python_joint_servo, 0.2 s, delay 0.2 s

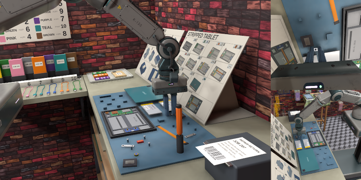R joints -22 63 -24 77 30 47 82, 668 89 20, 0 0 -100, -100 4 0, 13. Torso joints 571. Base. Camera 406 -747 359, 17 95 -28, 98 -19 -8
arm.servo_j([-0.393, 1.106, -0.421, 1.335, 0.528, 0.813, 1.426])
arm.gripper.move(0.013)
torso.move(0.571)
base.move(0.000, 0.000, 0.000)

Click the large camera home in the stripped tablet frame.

arm.servo_j([-0.396, 1.094, -0.425, 1.341, 0.525, 0.821, 1.428])
arm.gripper.move(0.010)
